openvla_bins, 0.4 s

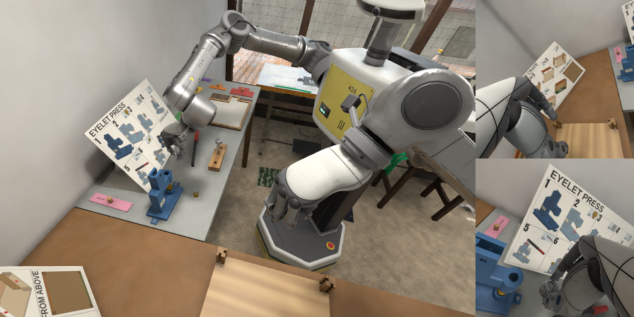R -219 -17 781, -6 72 70, -87 -37 31, 9, tips 16 33 134, 17 67 135, 7 48 68, -11 46 60. L 90 93 382, -7 72 69, 95 -17 27, 22, tips 14 -24 134, 16 -78 135, 7 -47 80, -11 -43 72. Base. Camera 712, 7 -72 -69

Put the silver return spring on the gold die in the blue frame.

106 156 110 128 128 128 0 128 128 128 128 128 128 128 128 128 128 128 128 128 128 128 128 128 128 55 128 128 128 128 128 128 128 128 128 128 128 128 128 128 128
